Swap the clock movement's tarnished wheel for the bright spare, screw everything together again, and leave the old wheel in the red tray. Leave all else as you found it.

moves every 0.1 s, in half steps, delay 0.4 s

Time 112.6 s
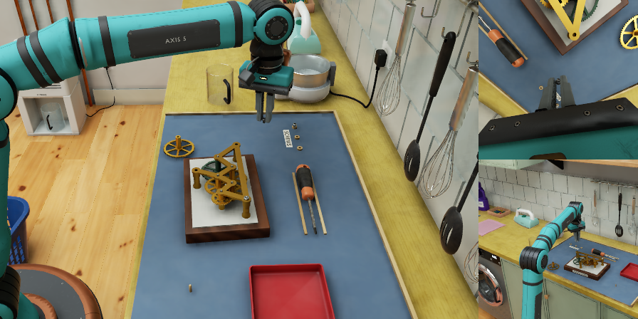C537 R520642478500600500412500547010

R536588537501542498500
R516600517501522498500
R503592503
R499572497
R499544497
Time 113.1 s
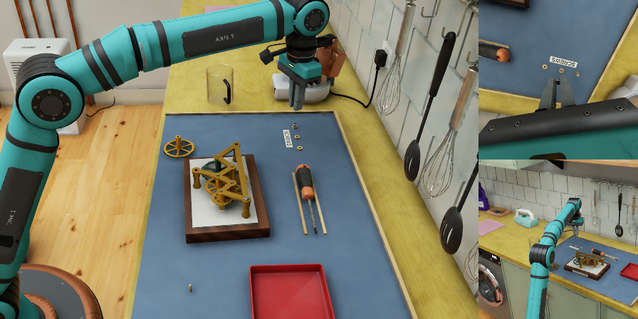C537 R538649495499600500459500591010

hold
hold
hold
hold
R496500499
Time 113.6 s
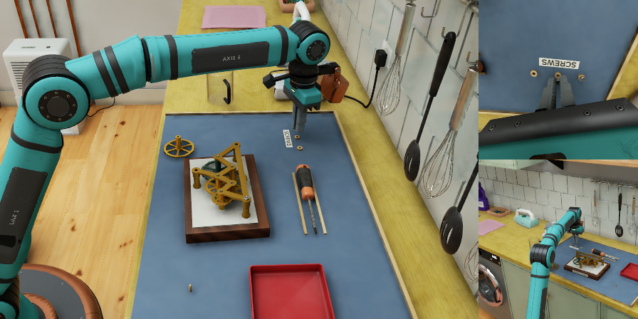C537 R539665497500600500465500593010

R496506499
R496508499
R499508497
R499506497
hold
R496502499
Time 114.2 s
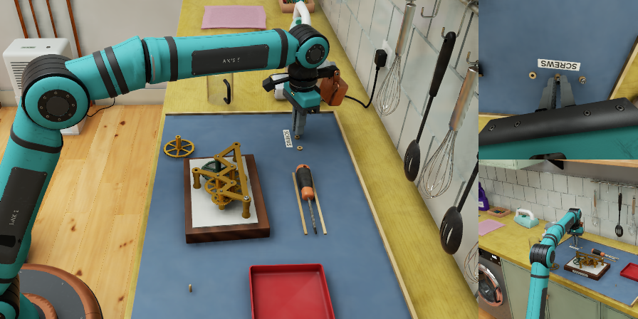C537 R539666497500600500464500593010

R496500499
R496502499
R499502497
hold
R499500497
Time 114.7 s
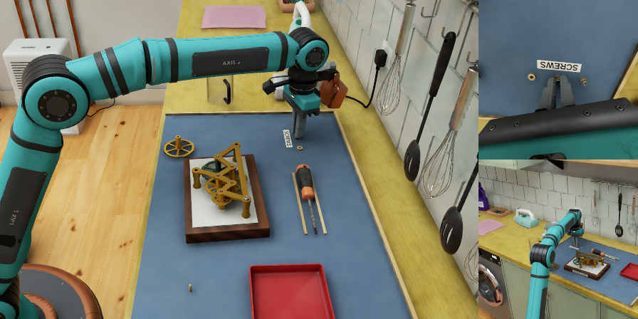C537 R539668497500600500464500593010

hold
hold
R498498499500500500510
R498498499500500500508
hold
hold
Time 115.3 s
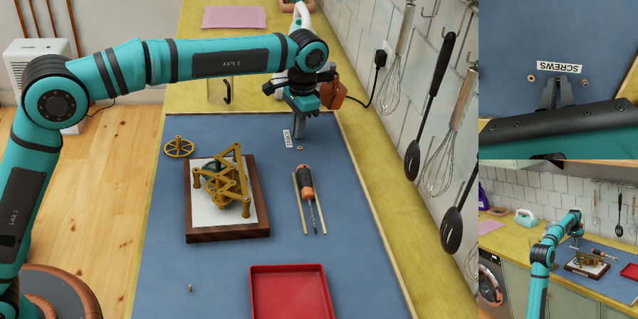C537 R539669497500600500464500593010

R499486497
R499468497
R499438497
R497406497
R491388484500512500500
